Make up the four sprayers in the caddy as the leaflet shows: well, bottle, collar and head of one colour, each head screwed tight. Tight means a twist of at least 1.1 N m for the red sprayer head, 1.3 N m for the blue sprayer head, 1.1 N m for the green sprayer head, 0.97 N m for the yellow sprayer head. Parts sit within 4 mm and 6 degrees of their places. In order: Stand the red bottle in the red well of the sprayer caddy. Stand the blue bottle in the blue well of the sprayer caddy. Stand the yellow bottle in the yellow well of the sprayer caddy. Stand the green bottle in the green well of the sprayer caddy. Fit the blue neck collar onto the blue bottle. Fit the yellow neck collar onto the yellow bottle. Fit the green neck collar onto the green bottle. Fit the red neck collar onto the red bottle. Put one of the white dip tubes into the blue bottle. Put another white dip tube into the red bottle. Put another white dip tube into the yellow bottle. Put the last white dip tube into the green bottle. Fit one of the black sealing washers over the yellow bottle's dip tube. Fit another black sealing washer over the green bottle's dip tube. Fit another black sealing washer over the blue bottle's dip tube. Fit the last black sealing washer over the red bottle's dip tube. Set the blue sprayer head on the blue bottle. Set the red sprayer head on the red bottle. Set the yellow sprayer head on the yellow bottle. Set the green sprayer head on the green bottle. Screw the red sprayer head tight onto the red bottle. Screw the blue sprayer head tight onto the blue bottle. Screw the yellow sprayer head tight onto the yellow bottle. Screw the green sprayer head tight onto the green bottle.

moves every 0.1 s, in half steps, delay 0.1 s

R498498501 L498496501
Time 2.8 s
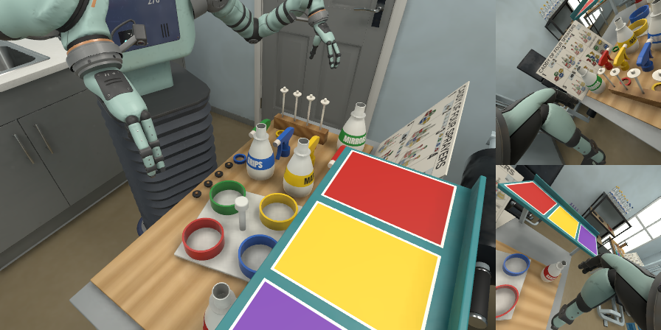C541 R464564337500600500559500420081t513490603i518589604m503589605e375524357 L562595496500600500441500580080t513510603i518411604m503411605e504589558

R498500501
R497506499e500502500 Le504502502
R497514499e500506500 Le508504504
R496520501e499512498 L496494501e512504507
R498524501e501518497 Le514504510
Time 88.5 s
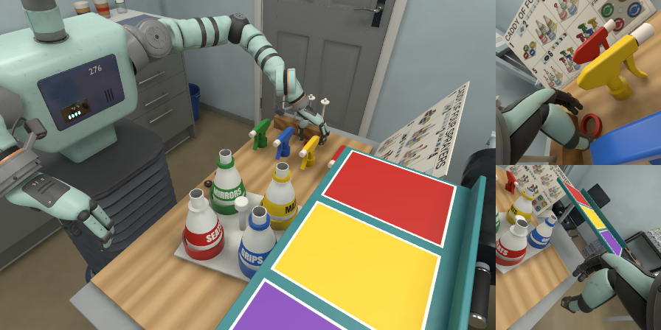C541 R445587316500600500594500467039t513514605i520564605m505565606e353546297 L550640446500600500404500529048t512491605i520430605m505431605e490574514

L498516501
hold
L497496499
Lt500497500i500503500m500503500
Lt500495500i500505500m500505500
hold
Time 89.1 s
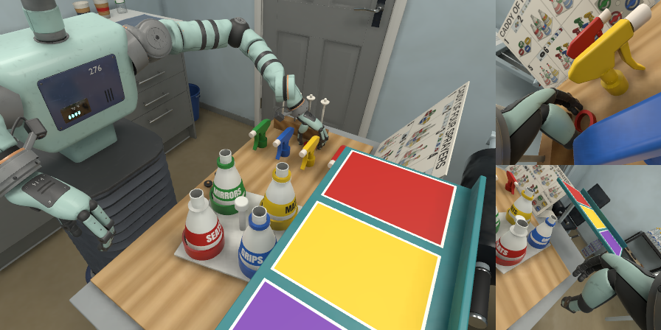C541 R445587316500600500594500467039t513514605i520564605m505565606e353546297 L550644446500600500404500529045t513490605i520431605m505432605e490577513

Lt500495500i500505500m500505500
Lt500496500i500505500m500505500
Lt500496500i500505500m500505500
Lt500501500i500505500m500499500
Lt500499500i500501500m500501500
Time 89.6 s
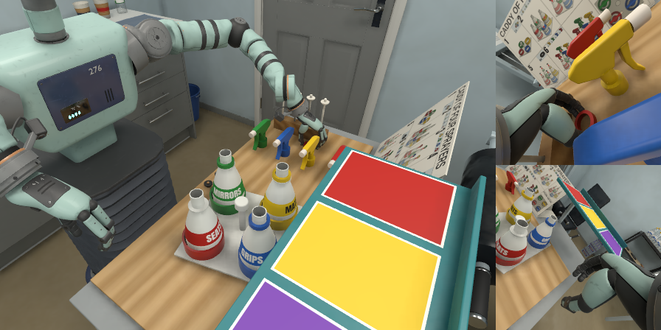C541 R445587316500600500594500467039t513514605i520564605m505565606e353546297 L550644446500600500404500529035t513486605i520438605m505438606e490577513

Lt500494499i500502499m500503499
Lt501488498i499503499m500505498
Lt501492499i500502500m500503499
Lt501492499i499503500m500504499
L498488501
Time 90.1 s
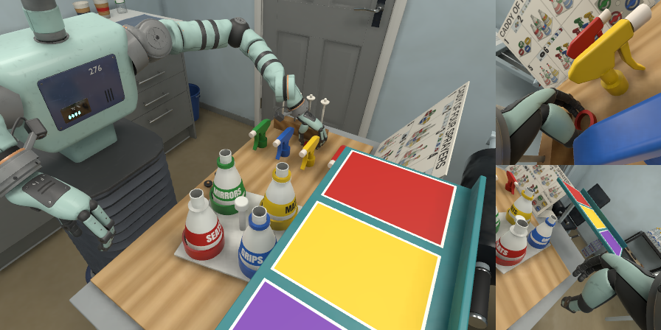C541 R445587316500600500594500467039t513514605i520564605m505565606e353546297 L550644446500600500404500529034t513485604i520438605m505438605e490577513

L498474501
L497452499i500504499
L497430499t500492499
L492412496
L487402487t500491499
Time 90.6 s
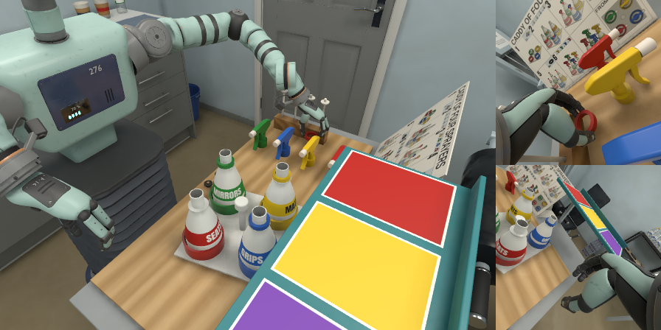C541 R445587316500600499594500467039t513514605i520564605m505565606e353546297 L550632446500600500404500529034t513485604i520439605m505438605e490571515

L472408468500502500500t501490498i499504499m500505499
L458422451501504502500t501489498i499505499
L450434439501506502500
L444444429500506500500
L440454427500508500500
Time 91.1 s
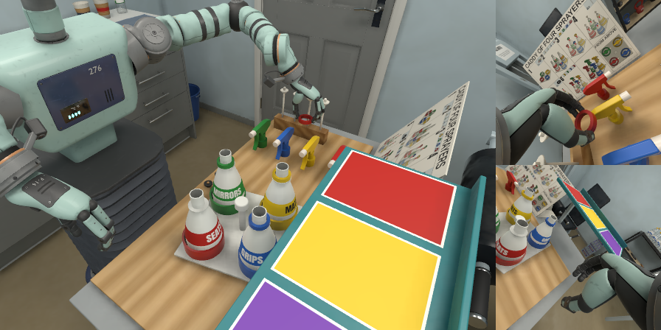C541 R445587316500600499594500467039t513514605i520564605m505565606e353546297 L540610434500600500405500532033t512484604i520439605m505438605e491563512

L439460426498508501500
L437464424498508501500
L436468422500508500500
L435470423500508500500
L435472423501508502500
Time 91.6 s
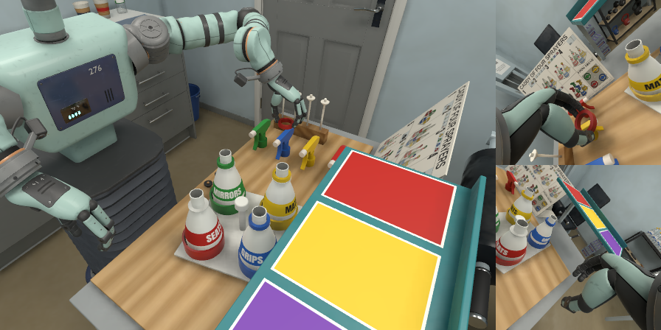C541 R445587316500600499594500467039t513514605i520564605m505565606e353546297 L523601412501600500408501539033t513484604i520439605m505438605e500566498

L435476423499508503500
L435478421498508501500
L434480422498508501500
L434482422500508500500
L435484423500508500500
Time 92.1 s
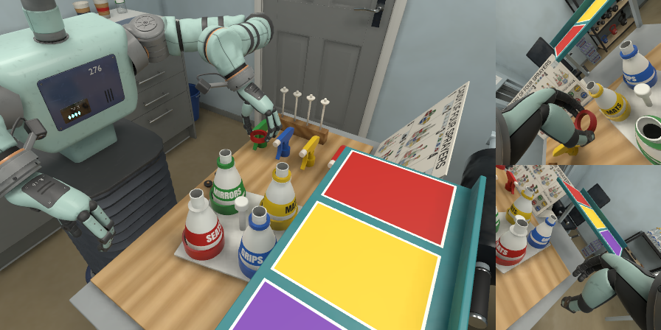C541 R445587316500600499594500467039t513514605i520564605m505565606e353546297 L506595390500600500411500545033t513484604i520439605m505438605e507563474

L434486422498510501500e495494402
L434488422498510501500e489496404
L435492423497508499500e482494408
L435496423497508499500e475496408
L436500425498508501500e470500412
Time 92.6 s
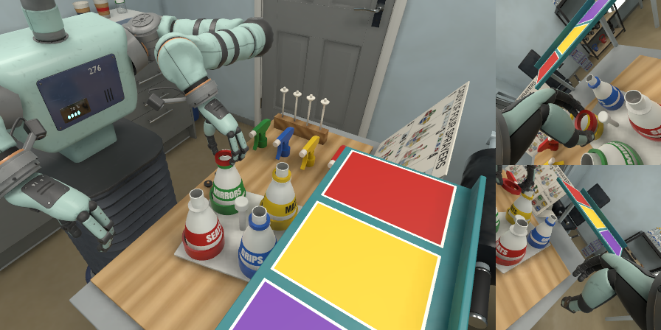C541 R445587316500600500594500467039t513514605i520564605m505565606e353545297 L488593367500600500415500552033t513484604i520439605m505438605e505559447

L443506432498506501500e470508422
L454512444497504499500e472516437
L471518467
L487518487498502501500
L496510498
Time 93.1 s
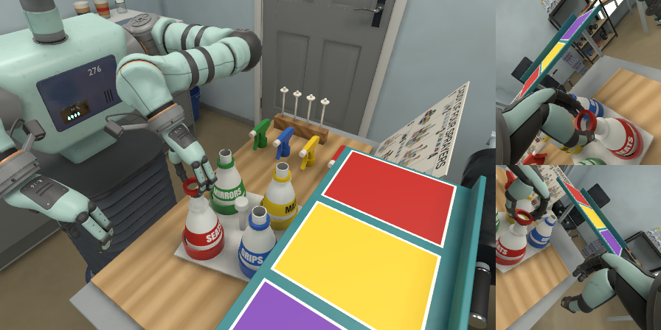C541 R444587315500600500594500467039t513514605i520564605m505565606e353546297 L475597352500600501417500556033t513484604i520439605m505438605e497560428

L499502503
hold
hold
hold
hold
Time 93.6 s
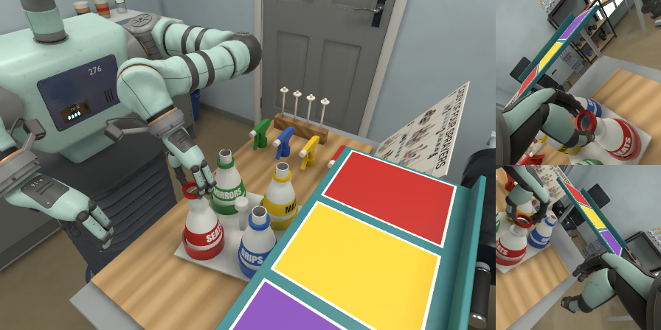C541 R444587316500600500594500467039t513514605i520564605m505565606e353546297 L475598352500600500417500556033t512484604i520439605m505438605e497562427

hold
hold
hold
L499498506
hold
L501496504
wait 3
L502502503
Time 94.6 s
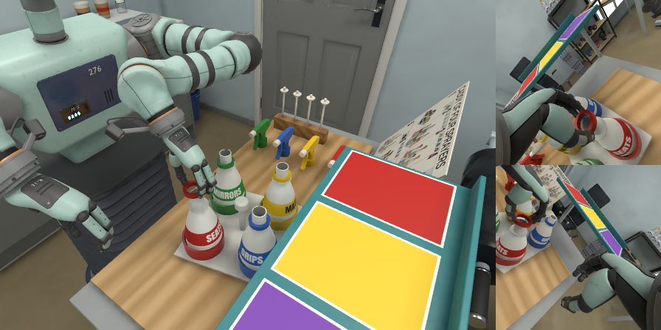C541 R444587316500600500594500467039t513514605i520564605m505565606e353546297 L475598352499600500417500556033t513484604i520439605m505438605e497562428

L508508504
L505512504
L501514504
hold
L499500503
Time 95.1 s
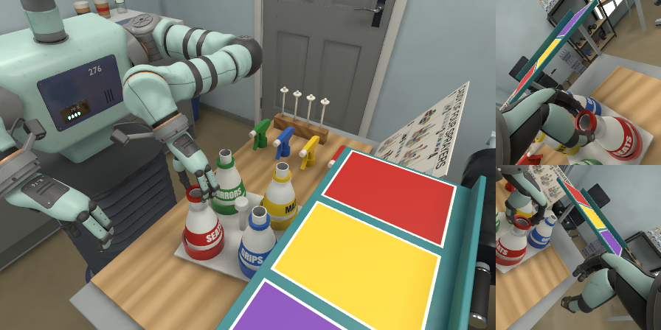C541 R444587316500600500594500467039t513514605i520564605m505565606e353546297 L476601352499600500417500556033t512484604i520439605m505438605e498564428

hold
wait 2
L499508503
L499520503
L498522504
L498520504
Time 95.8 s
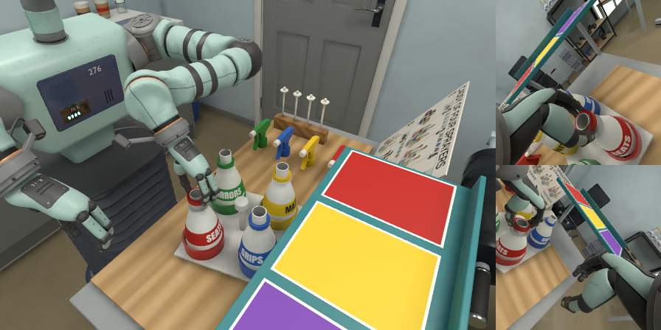C541 R444587316500600500594500467039t513514605i520564605m505565606e353546297 L476604352500600500417500556033t513484604i520439605m505438605e498566428

L499512503
hold
hold
hold
Lt501495499i500503499m500503499
Lt500501500i500501500m500501500
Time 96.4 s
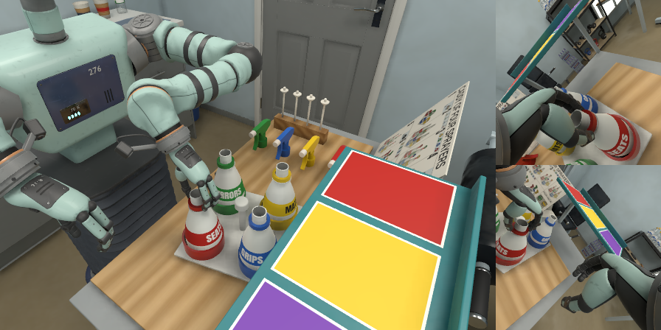C541 R444587316500600500594500467039t513514605i520564605m505565606e353546297 L476607352500600500417500556033t513484604i520439605m505438605e498569429

Li500499500m500499500
Lt500501500i500498500m500498500
Lt500501500i500497500m500497500
Lt500502500i500497500m500497500
Lt500505500i500495500m500495500
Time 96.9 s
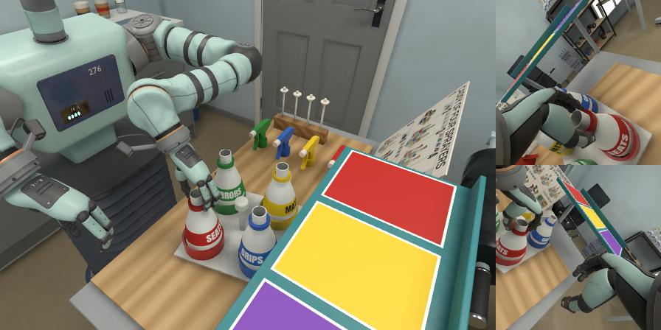C541 R444587316500600500594500467039t513514605i520564605m505565606e353546297 L476607352500600500417500556038t512486604i520436605m505436605e498569429

Lt500504500i500495500
hold
hold
L498484504
L499460506
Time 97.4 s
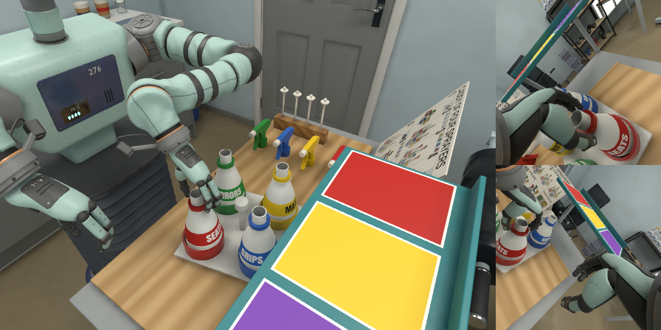C541 R444587316500600500594500467039t513514605i520564605m505565606e353546297 L476607352499600500417499556047t512490604i520431605m505431605e498569429

L507444522t500493500i500506500m500506500
L520436552500502500500t500487500i500512500m500511500e520466544
L531440575500504500500t500487500i500512500m500512500e529472569
L538454590500504500500t500497500i500503500m500503500e531480587
L543466597502506499500t501496499i499502500m500503499e529492598
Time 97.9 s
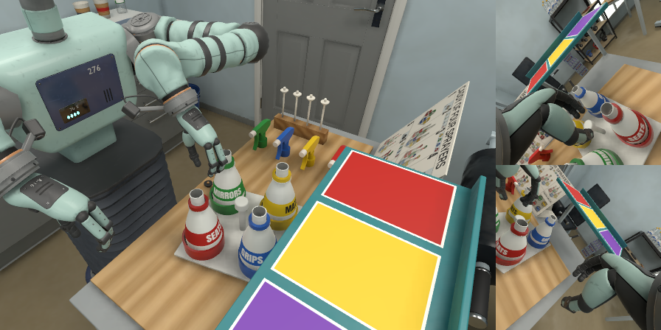C541 R444587316500600500594500467039t513514605i520564605m505565606e353545297 L481593364500600499418500558025t512479605i520442605m505442605e502560438

L543472597502506499500t501500500i500502500m500503500e522496605
L541478598503506501500t500497500i500505500m500505500e515500613
L540480600503506501500t500497500e505506616
L541484602503506501500t500498500i500501500m500501500e496512620
L543490601503506501500t500494499i499503499m500503499e484512621
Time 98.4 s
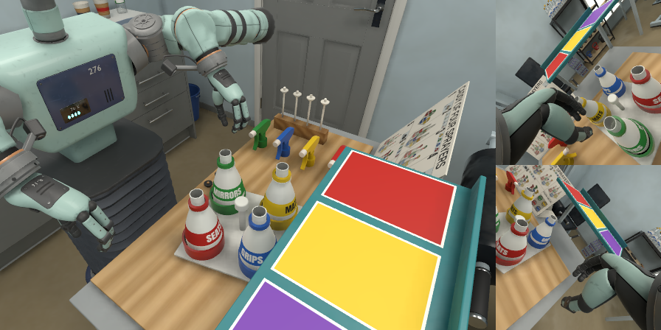C541 R444587316500600500594500467039t513514605i520564605m505565606e352545297 L493586391500600499422501563019t513477604i520445605m505446605e507559468

L543492601500506500500t500501500i499500500m500501500e470510625
L542492599500506500500t500497499i500502499m500502499
L543494601503506501500t500501501i500500501m500499501
L543498601503504501500t500497500i501500500m500501500
L540500596501504502500t500494499i500502500m500503499
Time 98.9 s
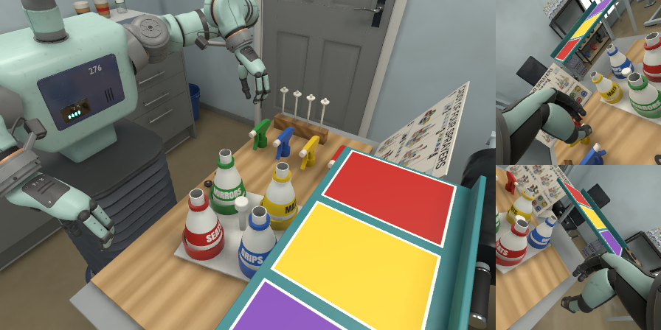C541 R445587316500600500594500467039t513514605i520564605m505565606e353545297 L505585418500600499426500567016t513475604i520446605m505447605e497559504

L534502588501506502500t500501500i500499500m500499500
L531502580502506499500i500499500e372342542
L534502583502506499500
L539502594499504498500
L542508599499506498500
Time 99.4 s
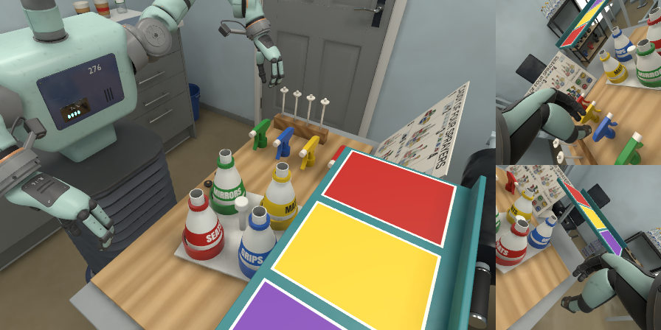C541 R444587316500600500594500467039t513514605i520564605m505565606e353545297 L515586442499600500430499571016t513475604i520446605m505446605e466528522

L543514601502506499500
R501496504500500500500 L541522598502506499500
L538530593500506500500
L530538578503506501500
L523542559
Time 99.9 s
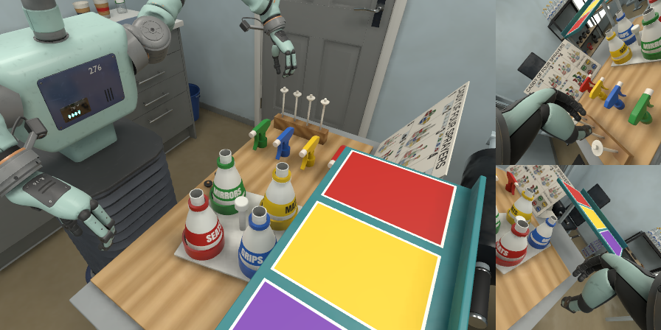C541 R445587316500600500594500467039t513514605i520564605m505565606e353546297 L527593469500600499434501575017t513475604i520446605m505446605e455527527

L512540533
L503532512
L499516503
hold
hold
